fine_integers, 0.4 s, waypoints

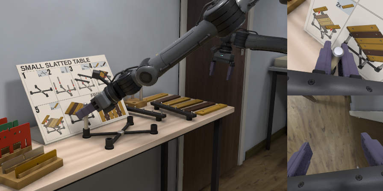R 395 -223 111, 14 8 -99, 96 -25 11, 94. L 626 610 87, 77 32 -55, 38 -93 0, 18. Base. Camera -108 1428 415, 49 -84 -24, -86 -51 0
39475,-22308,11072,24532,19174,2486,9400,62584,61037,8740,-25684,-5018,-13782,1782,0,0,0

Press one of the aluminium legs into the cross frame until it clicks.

39480,-22306,11075,24534,19174,2488,9400,62582,61002,8056,-25696,-5018,-13782,41,-1,8,0
